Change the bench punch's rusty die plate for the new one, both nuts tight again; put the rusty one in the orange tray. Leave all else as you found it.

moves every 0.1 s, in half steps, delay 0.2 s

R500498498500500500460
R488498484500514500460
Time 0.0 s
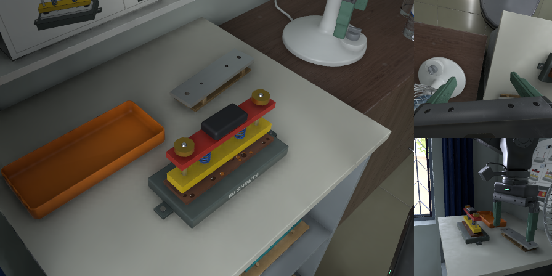C547 R567610433500600500447500415110e588501358

R468498464500536500460
R454498448500564500500
R448498440500590500460
R446498438500606500470
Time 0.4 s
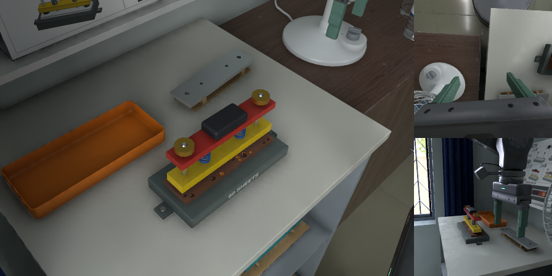C547 R561609427500600500426500432074e588500354

R444496440500610502500
R446498440500610502500
R446496440500610502500
R446498438500610500500
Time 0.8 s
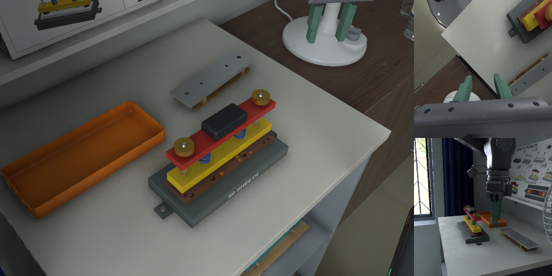C547 R549609414500600500400500506044e587499347

R444498438500610500500
R444498440500612502500
R446498440500612502500
R446498440498610502500
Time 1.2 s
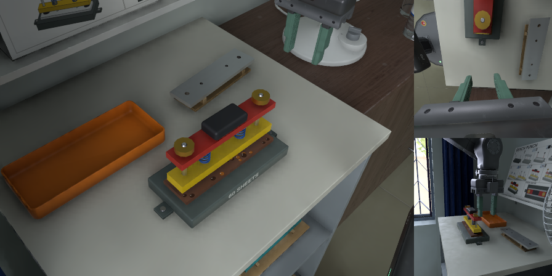C547 R537609401501600501437500578044e586498342

R446498438498610502500
R450498444500590502500
R458498454500560502500
R474498470500532500500
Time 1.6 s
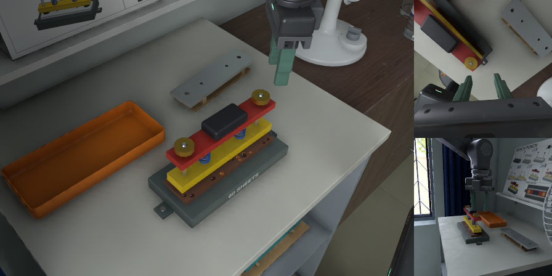C547 R525608388500600500509500600044e584498338

R490498486500512500500
hold
hold
hold
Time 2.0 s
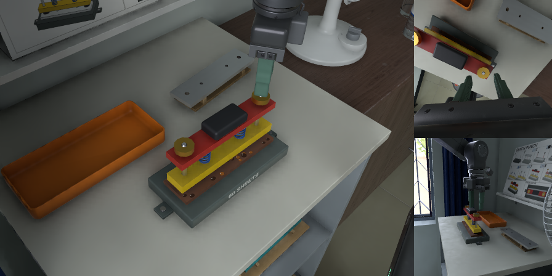C547 R521608384500600501524499597044e583498337

hold
R500526502
R500552502
R500546502498502500500
R500524500500504500460
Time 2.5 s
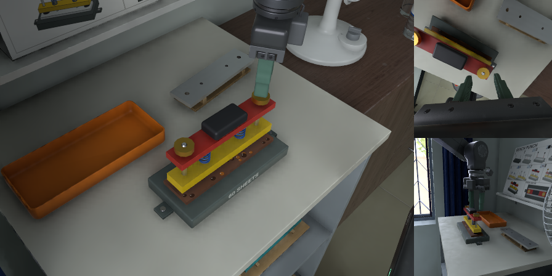C547 R521612385500600500523500597044e579499339

R502510498500500500460
R502504498500498500460
hold
hold
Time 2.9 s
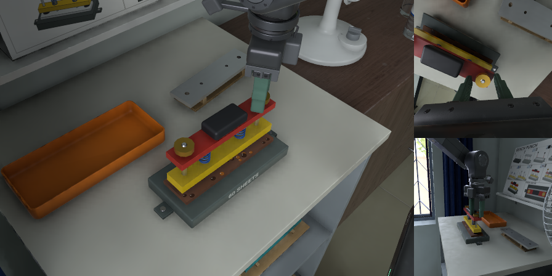C547 R521617385500600500524500597044e577500340

R502498500500498500490
R502498500500498500490
R502498500500500500490
hold
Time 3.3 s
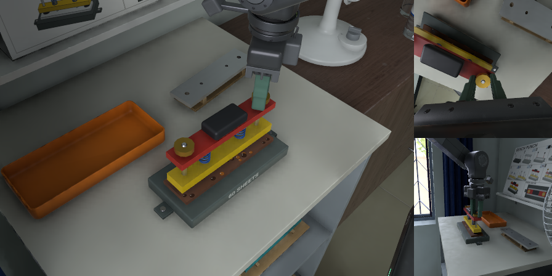C547 R521618385500600500524500597028e577500340

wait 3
R502498500500454500500
R502498500500406500500
R502498500500388500500
R502498500500388500500
R502498500500388500500
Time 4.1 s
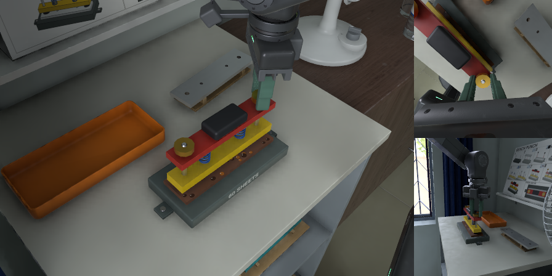C547 R521617385500600500470500595028e577500340

R502498500500388500500
R500498500500390500500
R500498500500390500500
R500498502500388500500
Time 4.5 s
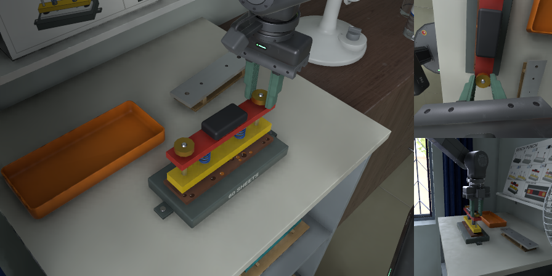C547 R521617385500600500409500541028e577500340

R500498502500388500500
R500498502500390500500
R500498502500390500500
R500498502500388500500
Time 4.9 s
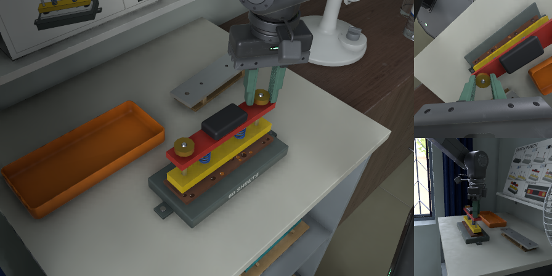C547 R521617385500600500408500460028e577500340

R500498500500388500500
R500498500500390500500
R500498500500390502500
R500498500500390502500
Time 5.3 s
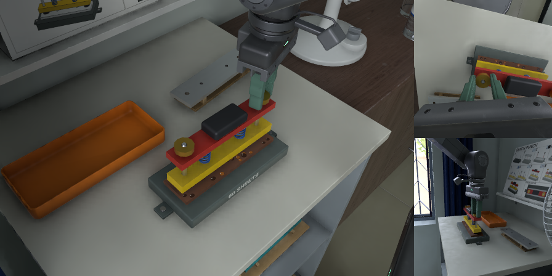C547 R521617385500600500468500405028e577500340

R500498500500388500500
R500498500500388500500
R500498500500390500500
R500498500500390500500
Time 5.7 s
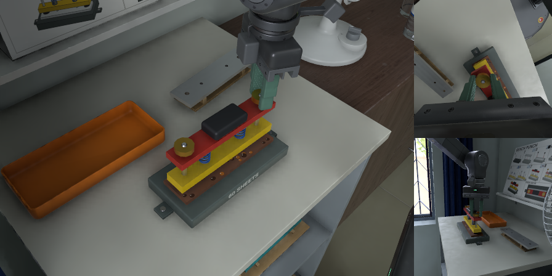C547 R521617385500600500549500413028e577500340

R500498500500388500500
R500498500500388500500
R500498500500390500500
R500498500500390500500
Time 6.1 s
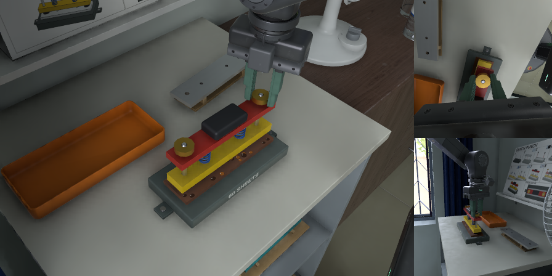C547 R521617385500600500598500478028e577500340

R500498500500388500500
R500498500500388502500
R500498500500396502500
R500498500500436500500
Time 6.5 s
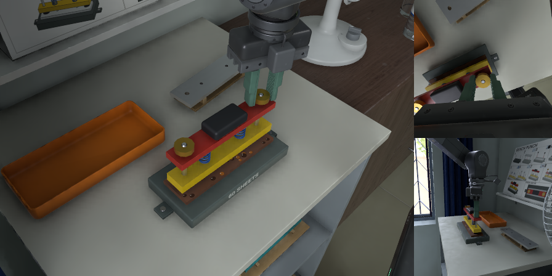C547 R521617385500600500582500558028e577500340

R502498500500478500500
hold
hold
R502498500500500500510
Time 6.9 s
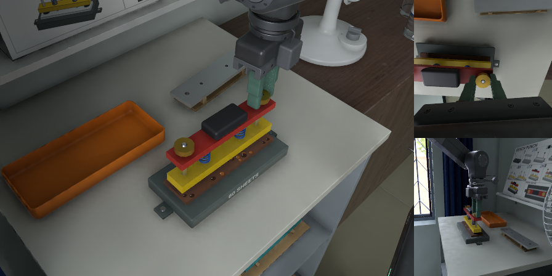C547 R521617385500600500562500578028e577500340

hold
hold
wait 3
R500500498500508500500
R500500498500546500500
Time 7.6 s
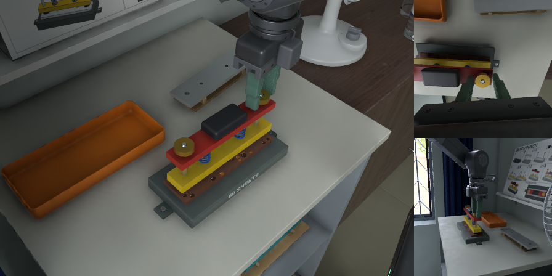C547 R521617385500600500562500578038e577500340

R500500500500588500500
R502498500500606500500
R502498500500610500500
R502500498500612500500
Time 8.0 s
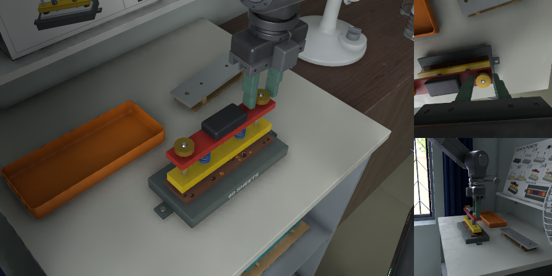C547 R521617385500600500590500544038e577500340

R502500498500612500500
R502498500500610500500
R500498500500610500500
R500500500500612500500
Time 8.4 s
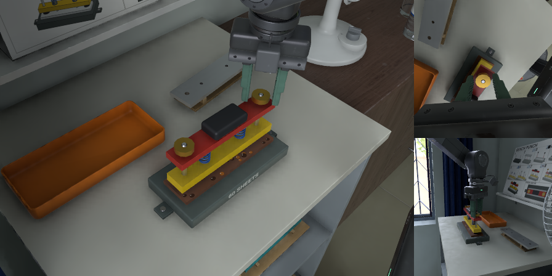C547 R521617385500600500593500463038e578500340

R502500500500612500500
R502500500500610500500
R502498498500610500500
R500498498500610500500
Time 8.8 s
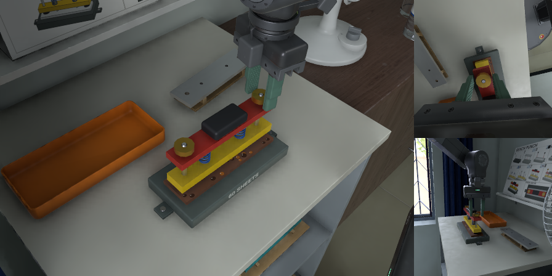C547 R521617385500600500535500406038e577500340

R500498500500610500500
R502500500500612500500
R502500500500612500500
R502500498500610500500
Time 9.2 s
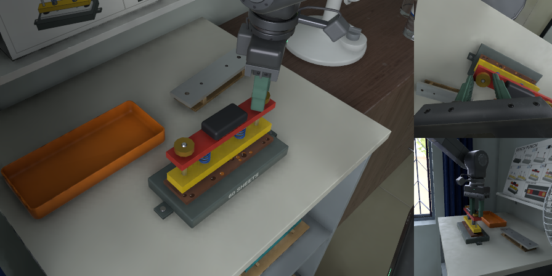C547 R521617385500600500454500411038e577500340

R500500498500610500500
R500498500500610502500
R500498500500610502500
R502500500500612500500
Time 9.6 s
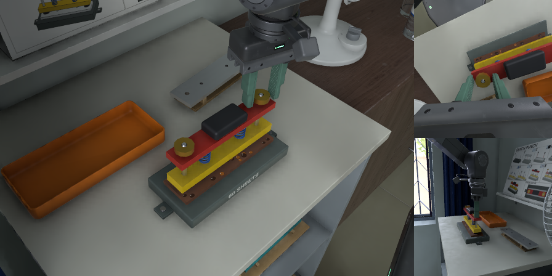C547 R521617385500600500403500475038e577500340

R502500498500612500500
R502498498500608500500
R502498500500600502462
R500500500500564502500
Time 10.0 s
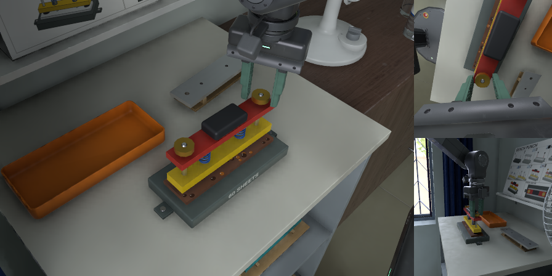C547 R521617385500600500416500555038e577500340

R502500500500526500500
hold
hold
hold
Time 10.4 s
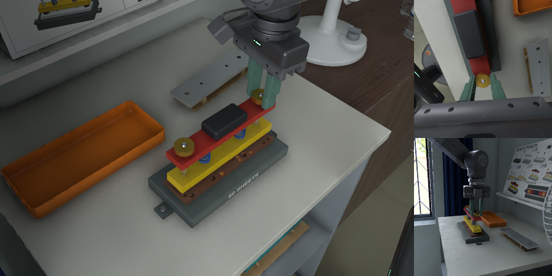C547 R521617385500600500444500583027e577500340

R500498500500492500500
R500498500500454500500
R500498500500412500500
R500498500500392500500
